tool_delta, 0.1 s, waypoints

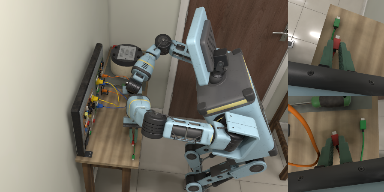R 0 1192 1291, -7 80 59, 99 1 11, 13. L 25 1191 931, 0 80 -59, -100 0 -1, 13. Base. Camera 1248, 5 68 73, 100 -7 0

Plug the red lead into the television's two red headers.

R513519481508500488487 L512481480490501514487 B500500500
